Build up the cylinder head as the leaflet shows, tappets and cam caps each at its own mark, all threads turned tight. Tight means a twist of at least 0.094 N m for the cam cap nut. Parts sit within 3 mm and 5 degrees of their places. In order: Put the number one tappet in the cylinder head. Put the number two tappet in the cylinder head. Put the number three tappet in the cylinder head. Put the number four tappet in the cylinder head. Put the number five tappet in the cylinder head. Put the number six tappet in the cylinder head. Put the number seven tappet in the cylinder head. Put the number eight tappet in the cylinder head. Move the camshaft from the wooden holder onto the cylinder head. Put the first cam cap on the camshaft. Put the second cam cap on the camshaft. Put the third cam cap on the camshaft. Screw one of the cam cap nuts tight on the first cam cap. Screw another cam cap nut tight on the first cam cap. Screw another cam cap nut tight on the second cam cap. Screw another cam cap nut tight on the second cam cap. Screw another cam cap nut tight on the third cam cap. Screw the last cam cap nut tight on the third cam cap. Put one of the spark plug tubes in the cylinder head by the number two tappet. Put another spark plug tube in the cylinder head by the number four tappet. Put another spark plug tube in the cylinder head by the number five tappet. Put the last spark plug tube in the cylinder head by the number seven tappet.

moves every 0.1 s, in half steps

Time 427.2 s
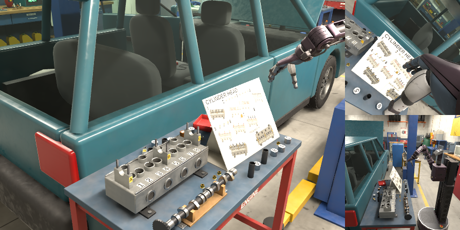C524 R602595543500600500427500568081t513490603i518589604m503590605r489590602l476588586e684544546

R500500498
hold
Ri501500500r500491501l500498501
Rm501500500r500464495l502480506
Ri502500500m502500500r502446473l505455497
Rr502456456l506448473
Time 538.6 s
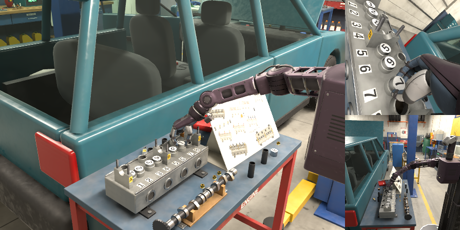C524 R511654534498600499400498500023t513520604i521557606m505555605r492537547l482535543e592583515

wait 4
R500496498
hold
hold
hold
Rt501511497i499493498m500495498
Rt500504499i499498499m500498499
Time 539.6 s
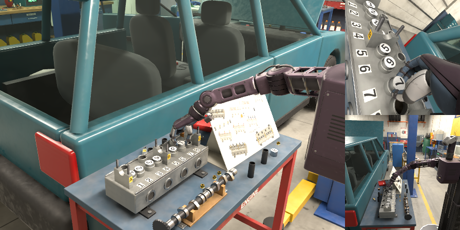C524 R511654534499600499400499500023t513520604i521557605m505555605r492537547l482535543e591583515

Rt500499500i500501500m500501500
Rt500497500i500503500m500504500
Rt500496500i500505500m500505500
Rt500491500i500510500m500511500r500498502l500499503
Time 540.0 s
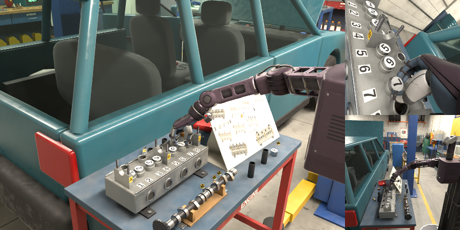C524 R511654534498600499400498500029t513517604i521560605m505558605r492537547l482535543e591583515

Rt500494500i500508500m500509500r500499503
Rt499497500i500504500r500498505l500498505
Rr500499503l500500503
Rr500498503l500500503
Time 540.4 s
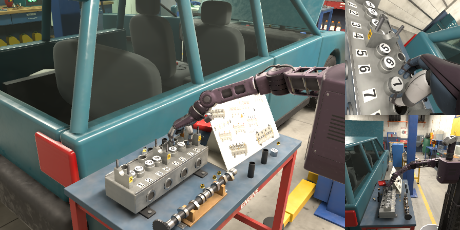C524 R511654534498600499400498500043t513512604i521567605m505567605r492535551l482533547e591583515

Rr500499503
hold
R500492496r500501502l501499502
R504470496
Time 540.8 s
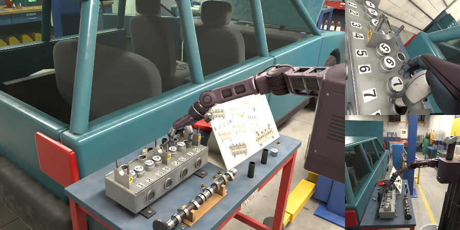C524 R511653534498600499400498500043t512512604i520567605m505567605r492533554l482533549e592583515

R512446494e524454520
R538442489504510500500
R566456479504522498500
R590484471504530498500e580434525
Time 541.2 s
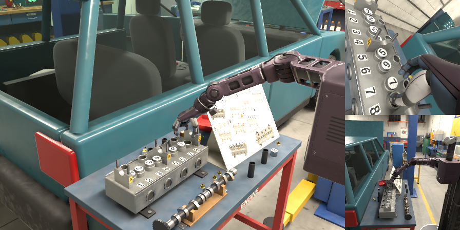C524 R517644533499600501400499506043t512512604i520567605m505567605r492534555l482533550e599571520

R599506468504532498500e592476517
R602520472504534498500
R606524484506536498500
R610528502508538498500
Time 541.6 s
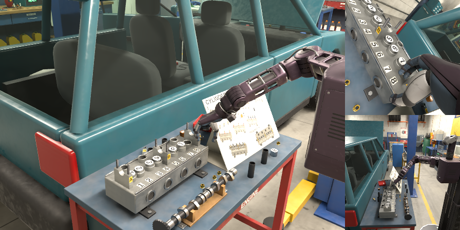C524 R536647528501600504404499528043t512512604i520567605m505567605r492534555l482533550e617570522

R610526518508538496500
R607528534506538494500
R601528544504536494500
R599528550504534494500
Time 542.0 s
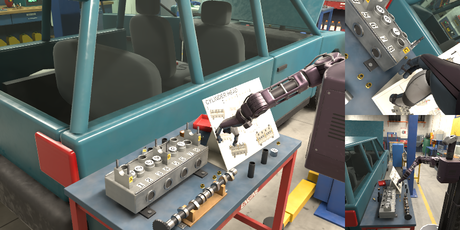C524 R555652533504600508412500548043t512512604i520567605m505567605r492534555l482533550e634574520

R597528554506534494500
R599528556506536492500
R599528556506536492500
R597528556506536494500
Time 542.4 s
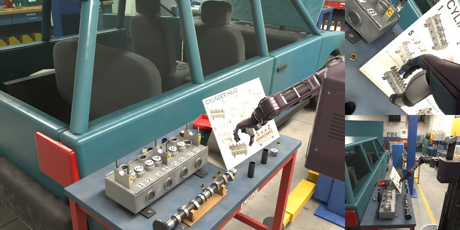C524 R576658545511599509428501569043t512512604i520567605m505567605r492534555l482533550e644575518

R599528556506536494500
R599528556506536494500
R597528554504534494500
R599528556504536492500e514500496
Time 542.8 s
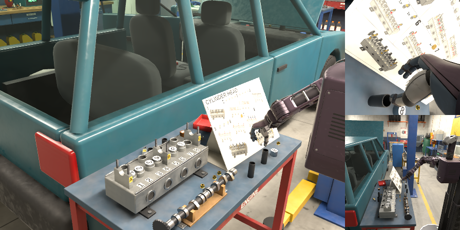C524 R595663556517598510446501584043t512512604i520567605m505567605r492534555l482533550e650576515

R597528556506536494500e508502498
R581530547506530494500
R559534533504520496500
R532528517502512496500
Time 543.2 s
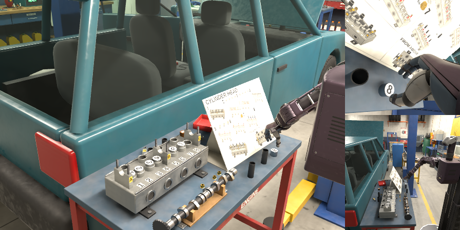C524 R611669566522597508463500593043t512512604i520567605m505567605r492534555l482533550e650577515

R512514506
hold
hold
R502516494
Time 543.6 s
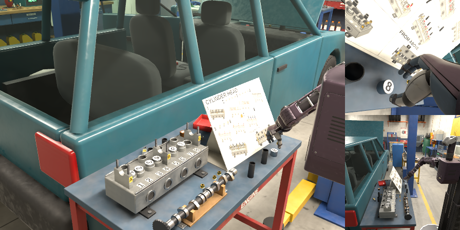C524 R613671567523597508466500594043t512512604i520567605m505567605r492534555l482533550e649578516

R502534494
R502546494
R498542496
R498526498
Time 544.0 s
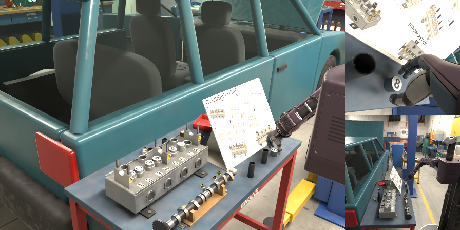C524 R613679566523597508466500594043t512512604i520567605m505567605r492534555l482533550e646583516

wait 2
R500498498
hold
Rt500505500i499495500m500495500
hold
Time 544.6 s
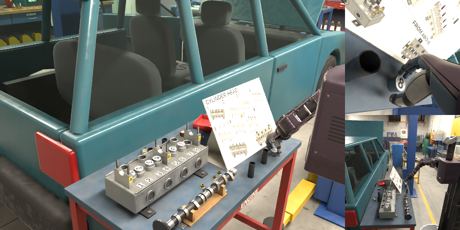C524 R613680566523597508465500594041t512513604i520566605m505566605r492534555l482533550e645584516

Rt500505500i500494500m500495500
Rt500504500i500494500m500495500
Rt500504500i500494500m500495500
Rt500504500i500494500m500495500
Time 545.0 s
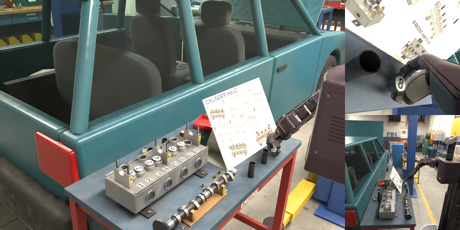C524 R613680566523597508465500594028t512518605i520558606m505559605r492534555l482533550e645584516

Rt500504500i500496500m500495500
Rt500499500i500499500m500495500
Rm500494500
Rt501507499i499495499m500498499l500500499
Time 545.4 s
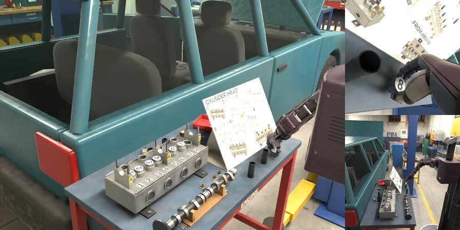C524 R613680566523597508466500594027t512517605i520557606m505555606r492534555l482533550e645584516

Rt501515497i499493498m500497498r500500498l500500498
Rt501513497i499495498m500499498l501500498
R498486498t501512497i499494498m500497498r500500498l501500498
R494462498t501512497i499493498m500495498r500500498l501500498
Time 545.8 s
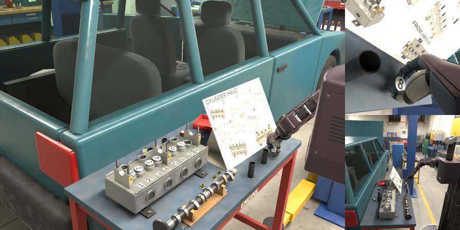C524 R613680566523597508465500594024t512520604i520556605m505556605r492534553l483533548e645583516

R480436496500494500500i499492498r500500498
R462418491500484500500r500500498l500500498
R444412487500474500500t501513497i499491498m499494498r500500498l500500498
R434414487500470500500t501515497m499493498r500500498
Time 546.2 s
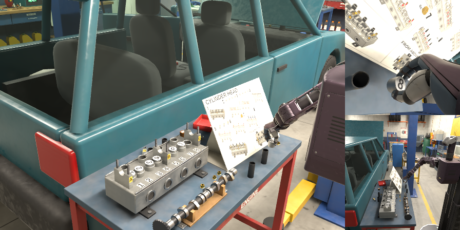C524 R607666565522597511457500590024t512520604i520556605m505555605r492534551l483533546e651576515

R436426489500472500500t502516496r500500498l500500498
R446440491498476500500i499491497r500500498
R464460493498484500500l500501499e500484502
R482480496r500501499l500501499e498490502
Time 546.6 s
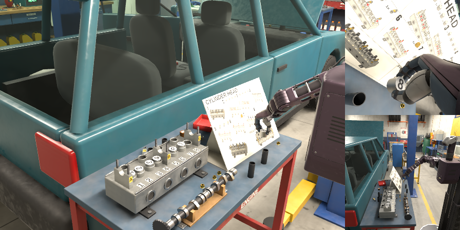C524 R598655564520597513444501583023t512520604i520556605m505555605r492534549l482533544e652572515

Re498494502
hold
Ri498491498r499501499l500501499
hold
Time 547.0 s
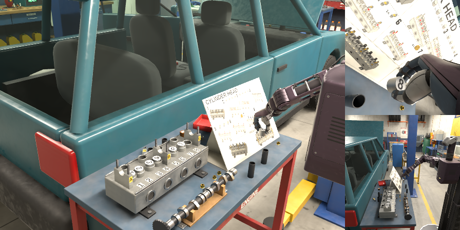C524 R596654564520597513443501582023t512520604i520556605m505555605r492535548l482534543e652572515

hold
B501506500
B503517500
B505531500
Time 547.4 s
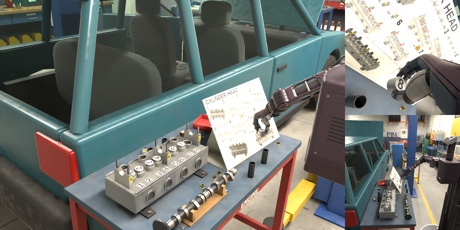C524 R596654563520597513443501582023t512520604i520556606m505555605r491535547l482535543e650572514

R492494492502500500500 B506543500
B508553500
B509560500
B510564500
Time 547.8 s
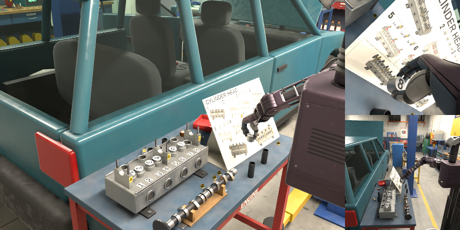C524 R579653548520597514443500582023t512520604i520556606m505555605r491535547l482535543e634572500

B510567500
B510567500
B509563500
B508558500
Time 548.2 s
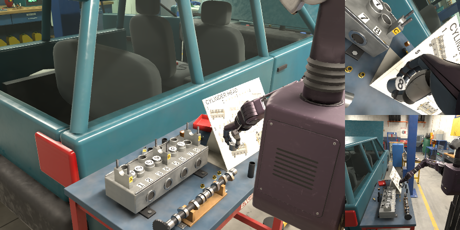C524 R558653530520597514443500582023t512520604i520556606m505555605r491535547l482535543e614572482

B507549500
Rt501516496r500501499 B506538500
B504527500
B502514500
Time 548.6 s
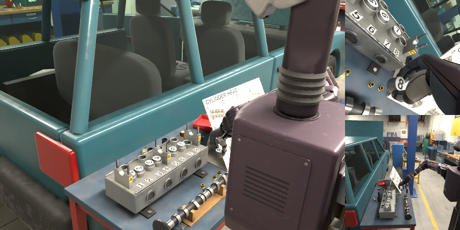C524 R545653519520597514443500582023t512520604i520556606m505555605r491536547l482535543e601572471

hold
hold
hold
hold
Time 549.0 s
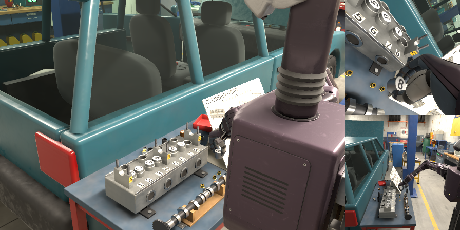C524 R545654519520597513443500582023t512520604i520556606m505555605r491536547l482535543e600572470

hold
R468488493
R436480493
R402470494
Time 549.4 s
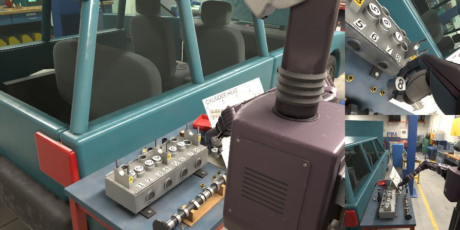C524 R540652518519597514443500582023t512520604i520556606m505555605r491536547l482535543e597572471

R390464502
R397456530
R417454565
R446460597e420490517
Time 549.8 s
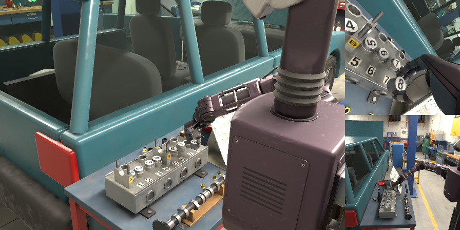C524 R521645523520597513443500582023t512520604i520556606m505555605r491536547l482535543e583572475

R470472608502500500500
R489504584
R495532548
R500534518
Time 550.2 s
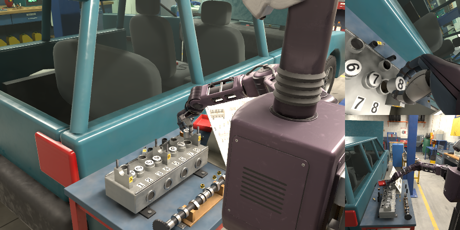C524 R516645539520597513443501582023t512520604i520556606m505555605r491536547l482535543e570573477

R502516504
hold
hold
hold
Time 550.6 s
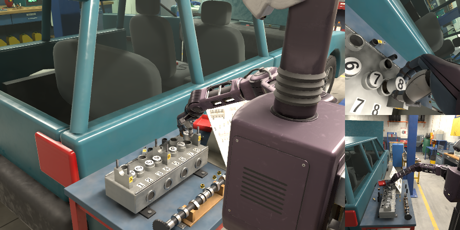C524 R517647540520597514443500582023t512520604i520556606m505555605r491536547l482535543e569575477

hold
hold
R502498498
hold
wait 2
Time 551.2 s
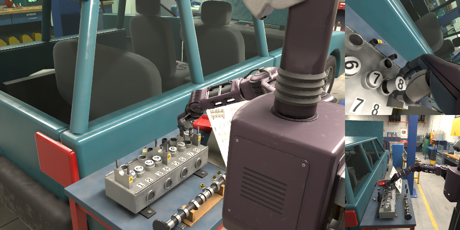C524 R517647540520597514443500582023t512520604i520556606m505555605r491536547l482535543e569575477

R502504498498500502500
R502510500498500504500
R502518500
R500522498
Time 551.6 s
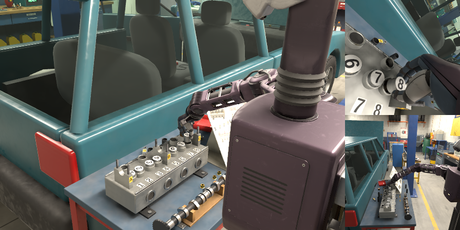C524 R517650541518597513443500582023t512520604i520556606m505555605r491536547l482535543e569576476

R500524496
R500524496
R500516496
hold
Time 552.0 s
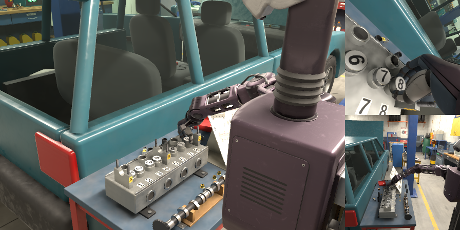C524 R517654540518597513443500582023t512520604i520556606m505555605r491536547l482535543e567579476

hold
hold
Rt500508499i499495499m500497499
Rt500499500i500499500m500499500
Rt500498500i500502500m500502500
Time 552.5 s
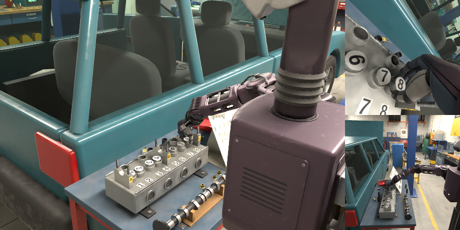C524 R517654540518597513443500582025t512519605i520556606m505555606r491536547l482535543e567579476

Rt500496500i500504500m500504500
Rt500491499i500512499m500512499r500500501l500500501
Rt501490500i500515499m500513500r500498505l500499504
R500498498t501494500i500510500r500499504
